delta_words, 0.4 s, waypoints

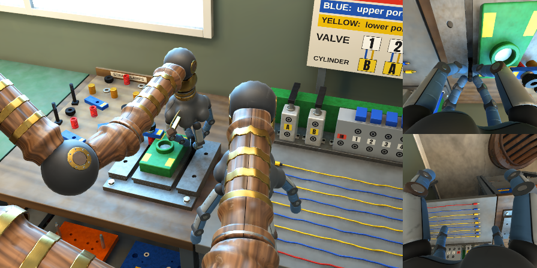R 72 730 658, 0 100 0, -34 0 94, 195, tips 0 -110 179, 109 0 179, 0 109 179, -109 0 179. L -50 866 1105, 7 98 17, -91 13 -40, 22, tips 0 21 178, 21 0 178, 0 -22 178, -23 0 179. Base. Camera 952, -2 61 79, 100 3 0

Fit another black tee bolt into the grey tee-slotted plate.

R right 0 tipaway 0 L left 1 up 7 tipaway 0 open 6t500504502i501500501m500498500r499500501 B500500500
